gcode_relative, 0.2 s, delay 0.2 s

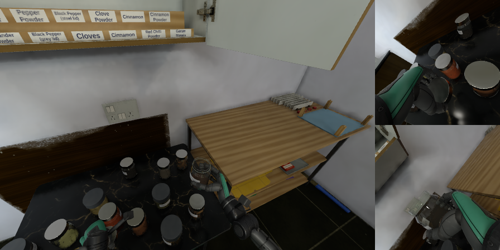R 441 -45 969, 41 91 -1, 91 -41 2, 71, tips 15 3 124, 21 89 125, 4 89 125, -13 90 122, -27 92 108. L 283 313 788, 1 0 -100, -63 -78 -1, 66, tips 15 -7 125, 21 -87 125, 3 -87 125, -13 -81 122, -27 -83 109. Base. Head 0 36. Camera 93 1 1469, 81 0 -59, 0 -100 0

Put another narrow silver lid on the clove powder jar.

T1 G91 G1 X0.2 Y0.4 Z-0.1 A0.0 B0.0 C0.0 S55.9
T2 G91 G1 X18.6 Y-34.8 Z39.0 A0.0 B0.1 C-6.0 S50.8
